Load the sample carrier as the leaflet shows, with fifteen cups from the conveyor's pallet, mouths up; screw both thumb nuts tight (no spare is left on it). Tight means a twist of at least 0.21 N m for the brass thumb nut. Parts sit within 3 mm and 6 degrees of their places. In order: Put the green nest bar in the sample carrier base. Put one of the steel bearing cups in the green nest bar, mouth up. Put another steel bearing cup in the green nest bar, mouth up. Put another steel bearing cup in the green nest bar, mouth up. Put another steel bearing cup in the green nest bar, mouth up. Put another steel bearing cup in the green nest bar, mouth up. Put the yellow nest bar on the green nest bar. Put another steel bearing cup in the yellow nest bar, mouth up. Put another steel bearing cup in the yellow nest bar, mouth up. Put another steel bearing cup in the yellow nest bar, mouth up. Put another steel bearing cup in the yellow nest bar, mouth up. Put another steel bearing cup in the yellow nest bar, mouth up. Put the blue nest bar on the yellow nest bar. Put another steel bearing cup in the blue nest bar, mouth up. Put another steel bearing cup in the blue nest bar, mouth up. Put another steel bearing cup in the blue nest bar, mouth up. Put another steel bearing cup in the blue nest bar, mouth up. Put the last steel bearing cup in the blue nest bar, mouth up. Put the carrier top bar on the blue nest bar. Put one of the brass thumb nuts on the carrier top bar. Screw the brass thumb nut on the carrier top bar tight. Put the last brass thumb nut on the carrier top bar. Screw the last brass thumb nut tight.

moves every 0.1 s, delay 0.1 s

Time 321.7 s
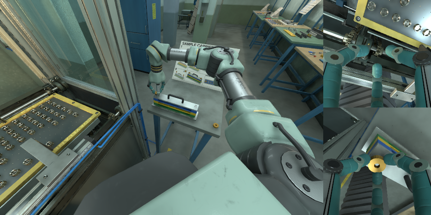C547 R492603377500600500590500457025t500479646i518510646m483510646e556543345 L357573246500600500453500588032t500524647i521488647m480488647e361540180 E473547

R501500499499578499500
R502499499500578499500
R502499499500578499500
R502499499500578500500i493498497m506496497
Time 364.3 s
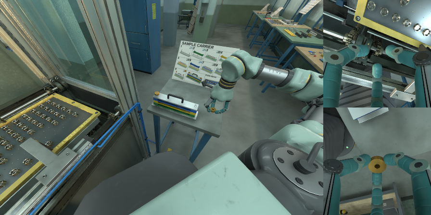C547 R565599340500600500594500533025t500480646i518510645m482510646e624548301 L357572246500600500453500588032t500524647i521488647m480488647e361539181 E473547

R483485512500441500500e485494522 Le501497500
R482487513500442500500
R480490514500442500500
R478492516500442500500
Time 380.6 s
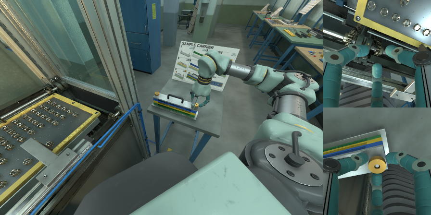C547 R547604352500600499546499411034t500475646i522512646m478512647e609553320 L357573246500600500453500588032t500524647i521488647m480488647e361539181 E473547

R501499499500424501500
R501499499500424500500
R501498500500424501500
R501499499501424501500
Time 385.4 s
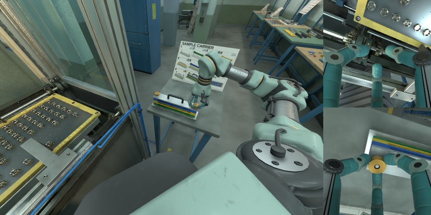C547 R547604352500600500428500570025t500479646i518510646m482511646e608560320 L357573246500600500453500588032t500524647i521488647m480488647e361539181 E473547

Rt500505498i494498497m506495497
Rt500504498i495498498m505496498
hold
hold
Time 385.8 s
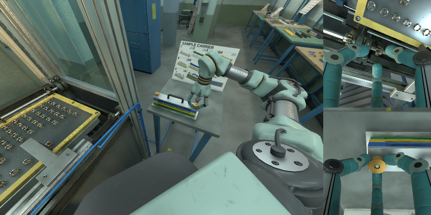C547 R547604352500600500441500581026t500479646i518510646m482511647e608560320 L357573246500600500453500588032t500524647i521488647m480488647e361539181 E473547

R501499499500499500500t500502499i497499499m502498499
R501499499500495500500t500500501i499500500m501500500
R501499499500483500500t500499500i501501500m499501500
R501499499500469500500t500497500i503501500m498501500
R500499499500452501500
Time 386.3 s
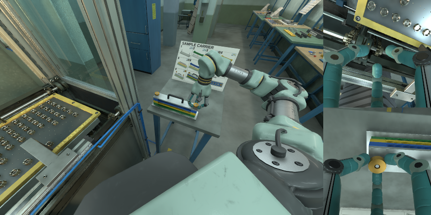C547 R547604352500600500434500575028t500478647i519511646m481511647e608560320 L357573246500600500453500588032t500524647i521488647m480488647e361539181 E473547

R500499499500438501500m498501500
R500499500500430500500t500499500
R501499499500426500500t500499500i500501500
R501499499501425500500i500501500
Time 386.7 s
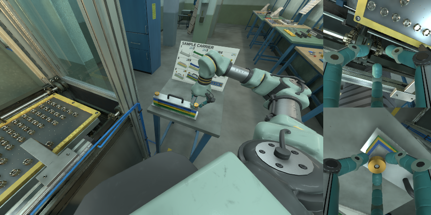C547 R547604352500600500401500517033t500476646i521512646m479512647e609558320 L357573246500600500453500588032t500524647i521488647m480488647e361539181 E473547

R501499499500424500500
R501499499500424500500i501500500
R501499499500424500500
R501499499500424500500
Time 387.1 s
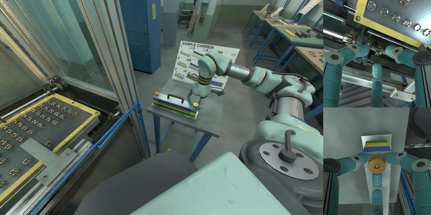C547 R547604352500600500422500438034t500475646i521512646m479512647e609555320 L357573246500600500453500588032t500524647i521488647m480488647e361539181 E473547

R500498499500424500500
R500498499501424501500
R500499499500424501500
R501499499500424500500
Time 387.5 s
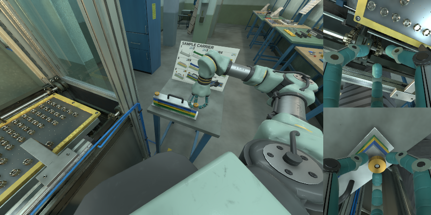C547 R547604352500600500495500400034t500475646i522512646m479512647e609553320 L357573246500600500453500588032t500524647i521488647m480488647e361539181 E473547

R501499499500423500500
R501499500501423500500
R501499499500424501500
R501499499500424500500
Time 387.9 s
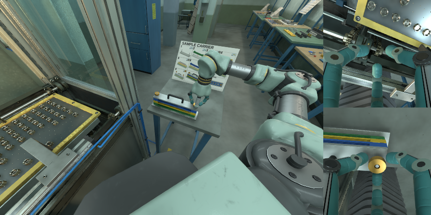C547 R547604352500600500572500431034t500475646i522512646m479512647e610552320 L357573246500600500453500588032t500524647i521488647m480488647e361539181 E473547

R500498499500424500500
R500499499500424500500
R500499499500424500500
R501499499500424501500
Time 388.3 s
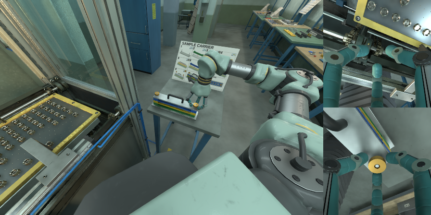C547 R547604352500600500600500508034t500475646i522512646m479512647e610550320 L357573246500600500453500588032t500524647i521488647m480488647e361539181 E473547

R501499499500424501500
R501499499500424501500
R501498500501424500500e499492501 Le500498502
R501499499501424500500
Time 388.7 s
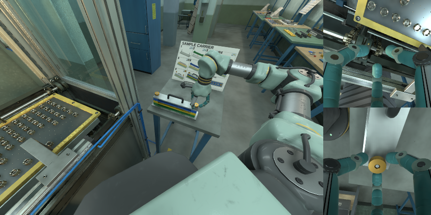C547 R547604352500600500560500580034t500475646i522512646m479512647e610549319 L357573246500600500453500588032t500524647i521488647m480488647e361539181 E473547

R500498499500428500500
R501499499500447500500
R501499500500470500500
hold
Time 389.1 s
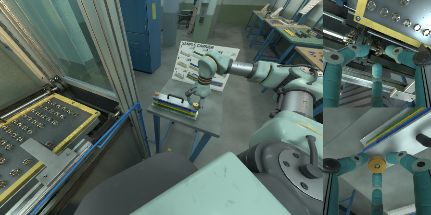C547 R547604352500600500492500600034t500475646i522512646m479512647e610547319 L357573246500600500453500588032t500524647i521488647m480488647e361539180 E473547

R501499499
hold
hold
R500499499500503500500t500505500i496498500m505497500
R500499499500509500500
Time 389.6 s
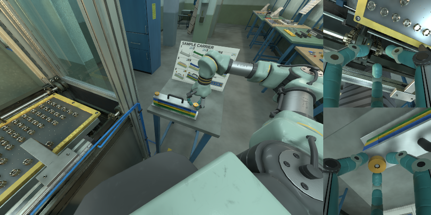C547 R547604352500600500486500599034t500475646i522512646m479512647e610547319 L357573246500600500453500588032t500524647i521488647m480488647e361539180 E473547

R500499499500520500500i496498500m505497500
R500499498500533500500t500499500i496498500m501499499
R500499498500549500500t500503499i497499499m504497498
R500499498500562500500t500506498i493497497m508494496
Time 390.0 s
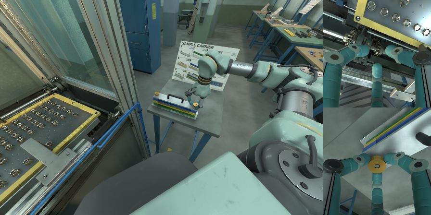C547 R547604352500600500504500600028t500478647i519511647m482511648e610547319 L357573246500600500453500588032t500524647i521488647m480488647e361539180 E473547

R501499499500570500500i493497496m509494496
R501499499500574500500t500504498i494497497m508494496
R501499499500575500500t500505498i493497497m508494496
R501499499500575500500i491497497m508493496
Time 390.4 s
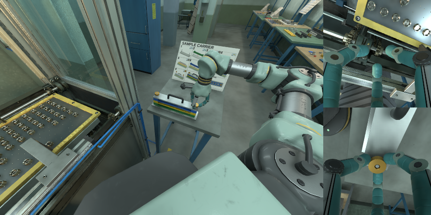C547 R547604352500600500569500572026t500479646i519509646m483512647e610549319 L357573246500600500453500588032t500524647i521488647m480488647e361539180 E473547

R501498499500575500500t500506498m508493496
R500498499500576500500
R500499499500576500500
R500499498500576500500i491498496
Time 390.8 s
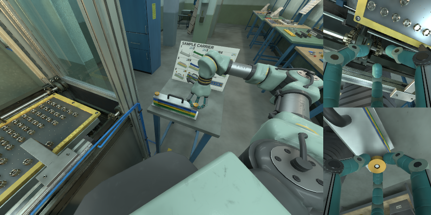C547 R547604352500600500600500497026t500479646i519509646m483512647e610550319 L357573246500600500453500588032t500524647i521488647m480488647e361539180 E473547

R501499498500576500500e499502501
R501499499500575500500
R500498499500575500500
R500498499500575500500
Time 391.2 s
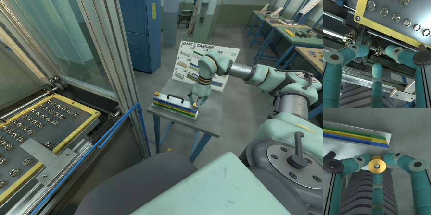C547 R547604352500600500564500423025t500479647i519509646m483511647e610552319 L357573246500600500453500588032t500524647i521488647m480488647e361539180 E473547

R500499499500576500500
R501499499500576500500
R501498499500576500500i491499497m508493496
R500498499500576500500
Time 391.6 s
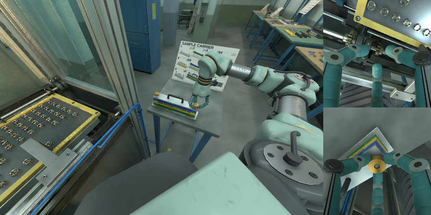C547 R547604352500600500485500401025t500479646i519509646m483511647e610554319 L357573246500600500453500588032t500524647i521488647m480488647e361539180 E473547

R500499498499576500500
R500499499499575500500
R501499499499575500500
R501499499500575500500
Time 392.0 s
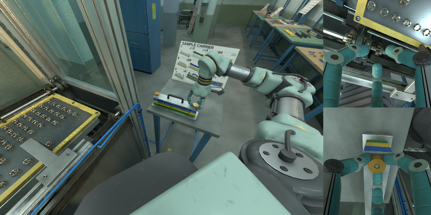C547 R547604352500600500416500445025t500479647i518510646m483511647e609556319 L357573246500600500453500588032t500524647i521488647m480488647e361539180 E473547

R501499498500576499500
R500499498500576500500
R500499498500576500500
R501499499500572500500
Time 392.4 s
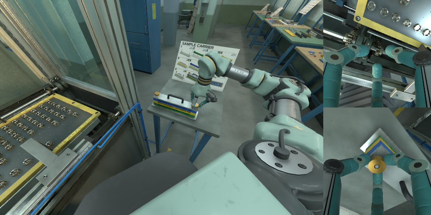C547 R547604352500600500403500526025t500479647i518510646m483511647e609559320 L357573246500600500453500588032t500524647i521488647m480488647e361539180 E473547

R501498499500552500500
R501498499500529500500
R501498499500512500500i493497497
hold
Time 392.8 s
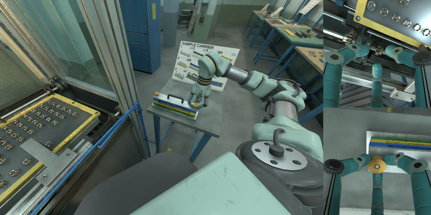C547 R547604352500600500438500578025t500480646i518510646m483511647e608561320 L357573246500600500453500588032t500524647i521488647m480488647e361539180 E473547

hold
Rt500504498i496498499m506494497
R500499498500499500500t500502499i498499499m503497498
R500499498500498500500t500501500i499500500m500499500
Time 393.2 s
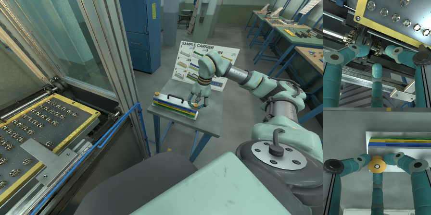C547 R547604352500600500441500580026t500479646i518510646m483511647e608561320 L357573246500600500453500588032t500524647i521488647m480488647e361539180 E473547

R500499498500490500500t500499500i501501500m499501500
R501499499500477500500t500497500i502502500m498501500
R501499499500460500500t500497500i503502500m498501500
R501499499500445500500t500497500i502501500
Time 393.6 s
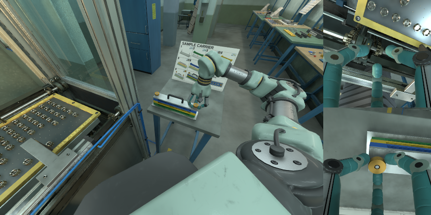C547 R547604352500600500429500571030t500477647i520512647m480513647e608561320 L357573246500600500453500588032t500524647i521488647m480488647e361539180 E473547

R501499499500434500500m498501500
R501499499500428501500
R500498499500425501500m499500499
R500498499500424501500
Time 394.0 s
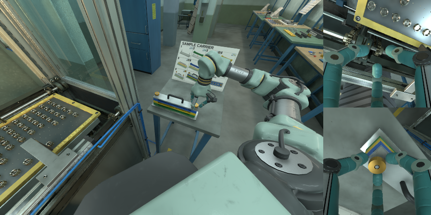C547 R547604352500600500400500506034t500475647i521512647m478514647e609558320 L357573246500600500453500588032t500524647i521488647m480488647e361539180 E473547

R501499499500424500500
R501499499500424500500i501500500m500499500
R501499500501424500500
R500499500501424501500
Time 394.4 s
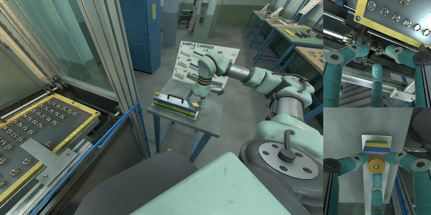C547 R547604352500600500429500429034t500475647i521512647m478513646e609556320 L357573246500600500453500588032t500524647i521488647m480488647e361539180 E473547

R501499499500425500500
R501499499500425500500
R501499499500424500500
R500499499500424500500
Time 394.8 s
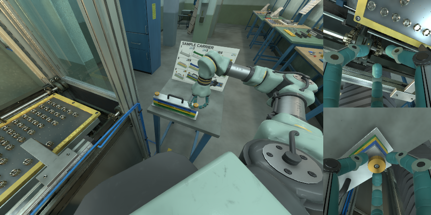C547 R547604352500600500506500400034t500475647i522512647m478512647e609554320 L357573246500600500453500588032t500524647i521488647m480488647e361539180 E473547

R500498499500424501500
R500498499500424501500
R501499499500424500500
R501499499500424500500
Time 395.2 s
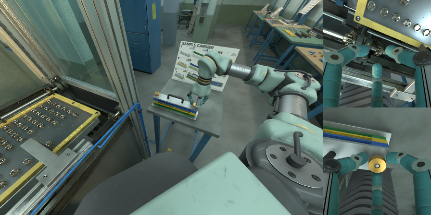C547 R547604352500600500579500438034t500475647i522512647m478512647e610552320 L357573246500600500453500588032t500524647i521488647m480488647e361539180 E473547

R501499499500424500500
R501499499500424501500
R501499499500425501500e500492501
R501499499500425501500 Le499502503
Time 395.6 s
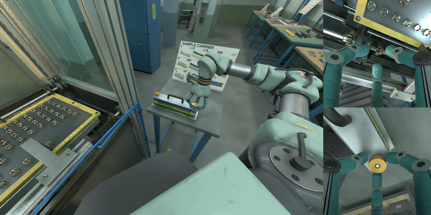C547 R547604352500600500598500518034t500475647i522512647m478512647e610551320 L357573246500600500453500588032t500524647i521488647m480488647e361539180 E473547

R500499499500424500500
R501499499500424500500
R500498499500424500500
R501498499500424500500
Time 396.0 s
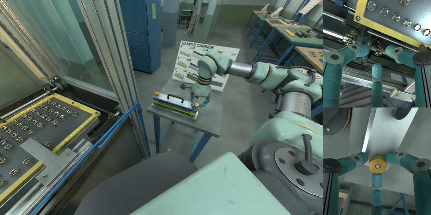C547 R547604352500600500552500586034t500475647i522512647m478512647e610549319 L357572246500600500453500588032t500524647i521488647m480488647e361539181 E473547

R501499499500437501500
R501499499500459500500
hold
hold
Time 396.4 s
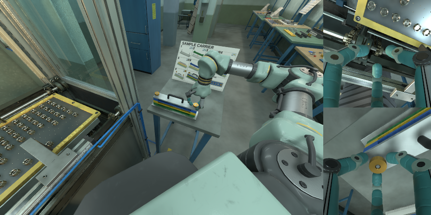C547 R547604352500600500490500600034t500475647i522512647m478512647e610548319 L357572246500600500453500588032t500524647i521488647m480488647e361539181 E473547

hold
hold
R501499500500504501500t500504500i496498500m504498500
R501499500500509501500t500505500
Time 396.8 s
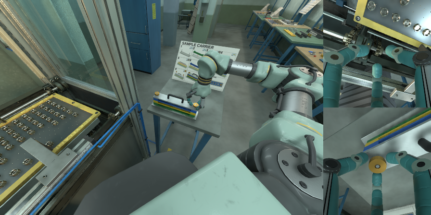C547 R547604352500600500487500599034t500475647i522512647m478512647e610547319 L357572246500600500453500588032t500524647i521488647m480488647e361539181 E473547

R501499500500521501500t500505500i495498500m504498500
R501499499500534500500t500505500i495498500m504497500
R500499499500551500500t500502499i497499499m503498499e498501501
R500499499500564500500t500505498i493496497m506496497
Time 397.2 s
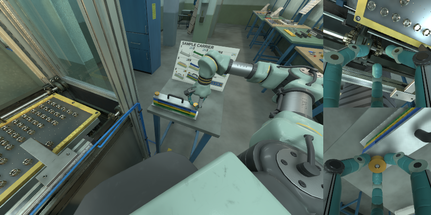C547 R547604352500600500512500599026t500479647i519511647m482511647e610548319 L357572246500600500453500588032t500524647i521488647m480488647e361539181 E473547

R500500499500572500500t500507496i491495495m508495495
R501499499500576500500
R501499499500577500500t500506497i492496496m507495496
R501499499500577500500
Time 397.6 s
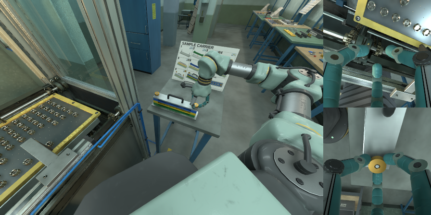C547 R547604352500600500579500561025t500480646i518510646m483511646e610549319 L357573246500600500453500588032t500524647i521488647m480488647e361539181 E473547

R501499499500578500500
R501499499500578500500
R500498499499578500500
R500498499499574500500e497502503
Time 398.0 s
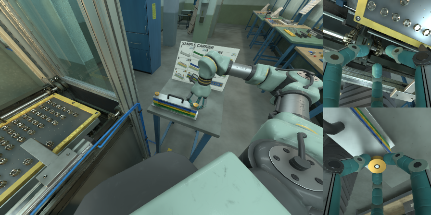C547 R547605352500600500598500479025t500480646i518509646m483510646e610551319 L357573246500600500453500588032t500524647i521488647m480488647e361539181 E473547

R501498499500554500500
hold
hold
R501499499500504500500i491498497m506495497
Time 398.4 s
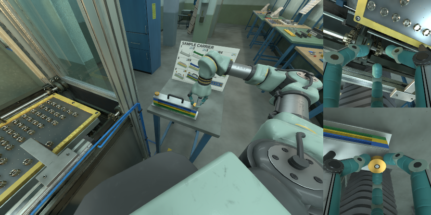C547 R547604352500600500572500430025t500480646i518509646m483510646e610551319 L357573246500600500453500588032t500524647i521488647m480488647e361539180 E473547

hold
hold
hold
R500498499500505500500t500509496i490495495m510493495
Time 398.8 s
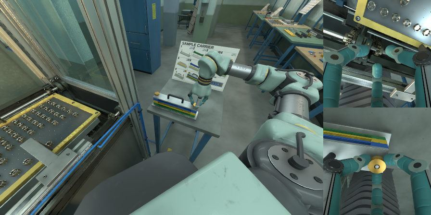C547 R547604352500600500570500429025t500480646i517510646m482510646e610551319 L357573246500600500453500588032t500524647i521488647m480488647e361539181 E473547

R500498499500510500500t500515493i481490490m518489490
R500498499500518500500t500522489i474486483m526485483
R501498499500524500500i474485483
R501498499500529500500t500521489m525485483
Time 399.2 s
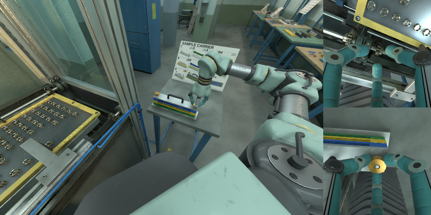C547 R547604352500600500561500421023t500481646i517510646m483510646e610551319 L357572246500600500453500588032t500524647i521488647m480488647e361539180 E473547

R501498499500531500500
R501498499500531500500i474486483m525484483
R501498499500531500500
R500498499500531500500
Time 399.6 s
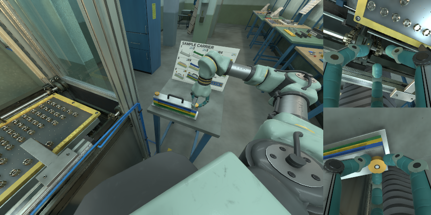C547 R547605352500600500531500405023t500481646i517510646m483510646e610552319 L357573246500600500453500588032t500524647i521488647m480488647e361539181 E473547

R500498499500530500500
R500498499500527500500
R501498499500523500500
R501498499500520500500
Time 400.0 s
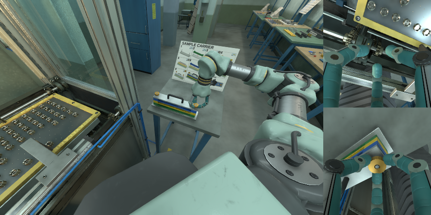C547 R547605352500600500499500400023t500481646i517509646m483510646e610553319 L357572246500600500453500588032t500524647i521488647m480488647e361539180 E473547

R501498499500518500500
R501498499500518500500
R500498499500518500500
R500498499500518500500
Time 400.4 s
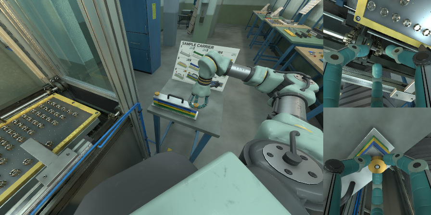C547 R547605352500600500478500402023t500481646i517509646m483510646e610554319 L357573246500600500453500588032t500524647i521488647m480488647e361539180 E473547

R501498499500518500500
R501498499500518500500
R501498499500518500500
R501498499500518500500
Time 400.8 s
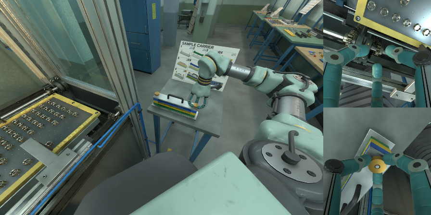C547 R547605352500600500459500409023t500481646i518509646m484510646e609554319 L357573246500600500453500588032t500524647i521488647m480488647e361539181 E473547

R501498499500518500500
R501498499500518500500
R501498499500518500500i472488482m523482483
R501498499500518500500
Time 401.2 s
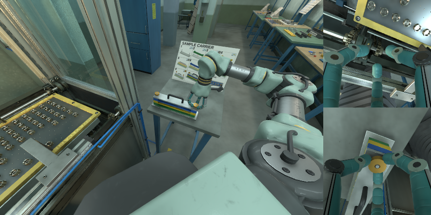C547 R547605352500600500442500418023t500481646i518508646m484511646e609555319 L357573246500600500453500588032t500524647i521488647m480488647e361539180 E473547

R501498499500518500500
R501498499500518500500
R501498499500518500500i471489483m522481484
R501498498500515500500
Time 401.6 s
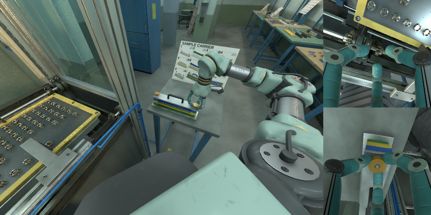C547 R547605352500600500427500431023t500481646i518508646m485511646e609555319 L357573246500600500453500588032t500524647i521488647m480488647e361539180 E473547

R501498498500511500500
R501498498500508500500i471490482m521480484
R501498498500507500500
R501498498500507500500
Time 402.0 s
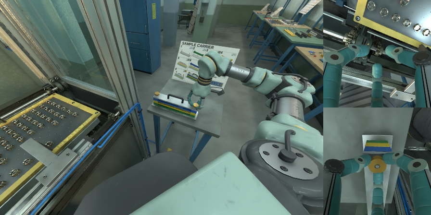C547 R547605352500600500420500440023t500481646i518508646m484511646e609555319 L357573246500600500453500588032t500524647i521488647m480488647e361539180 E473547

R501498498500507500500
R501498498500507500500i470491482m521479484
R501498499500507500500
R501498499500507500500
